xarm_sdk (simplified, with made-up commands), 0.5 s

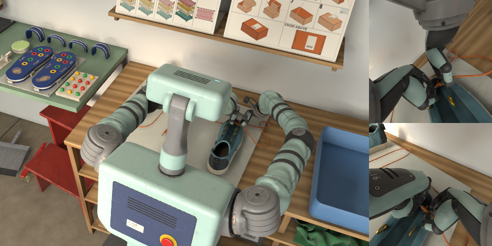R 652 -38 66, -46 38 -80, 89 18 -42, 6, tips 14 26 91, 15 52 91, 6 37 62. L 653 -10 72, -1 -9 -100, -100 -6 1, 0, tips 15 -32 90, 16 -43 92, 5 -38 53. Base. Camera -447 -247 1123, 66 28 -70, 43 -90 5
right.set_servo_cartesian([652.4, -38.2, 66.4, -152.4, -25.2, 89.0])
right.set_gripper_position(61)
right.move_thumb(14.5, 26.1, 90.9)
right.move_index(14.8, 52.3, 91.4)
right.move_middle(5.7, 36.6, 61.7)
left.set_servo_cartesian([652.8, -10.0, 71.7, 179.2, -5.2, -86.3])
left.set_gripper_position(0)
left.move_thumb(14.7, -32.1, 90.2)
left.move_index(16.0, -43.2, 91.8)
left.move_middle(5.5, -37.8, 53.1)
base.move(0.0, 0.0, 0.0)

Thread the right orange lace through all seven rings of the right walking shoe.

right.set_servo_cartesian([655.1, -49.3, 70.8, -151.8, -30.7, 88.7])
right.set_gripper_position(65)
right.move_thumb(14.4, 26.2, 90.9)
right.move_index(14.7, 52.2, 91.3)
right.move_middle(5.7, 36.7, 61.9)
left.set_servo_cartesian([652.9, -0.6, 77.2, 183.5, 0.0, -88.0])
left.move_thumb(15.5, -38.3, 87.0)
left.move_index(17.3, -36.8, 87.6)
left.move_middle(5.5, -37.8, 53.0)
base.move(0.0, 0.1, 0.0)
